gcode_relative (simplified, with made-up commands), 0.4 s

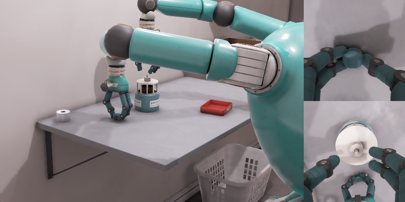R 600 20 893, 1 0 -100, -100 1 -1, 43, tips 0 -31 145, 12 29 146, -12 29 146. L 597 181 750, 0 -1 -100, 100 8 0, 18, tips 0 18 144, 12 -19 146, -12 -16 146. Base. Camera -360 1195 1206, 60 -75 -28, -78 -62 2

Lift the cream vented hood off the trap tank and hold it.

T1 G91 G1 X0.0 Y0.0 Z0.0 A0.0 B0.0 C0.0 S43.5
T2 G91 G1 X-0.2 Y0.6 Z-2.9 A0.0 B0.0 C0.0 S3.6
